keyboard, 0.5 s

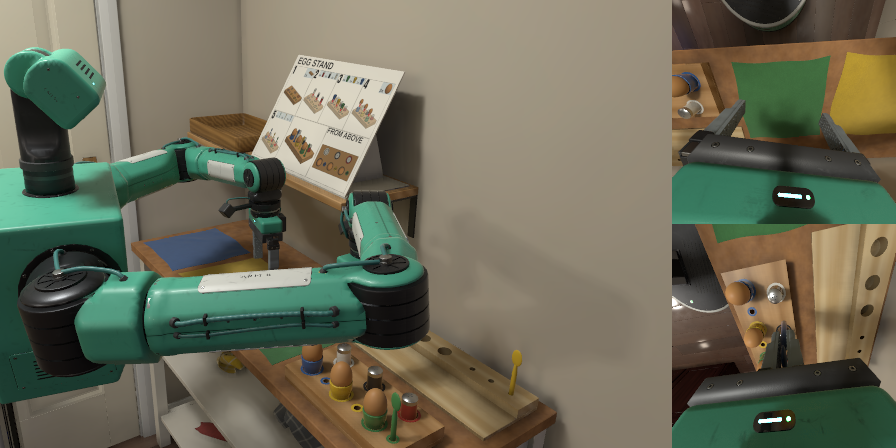R 73 565 1016, 0 100 0, 80 0 59, 9. L -143 563 1218, 0 100 0, -39 0 92, 110. Base. Camera 741, 1 35 93, 100 -3 0

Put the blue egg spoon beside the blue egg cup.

R> a61 f13 s33 x3
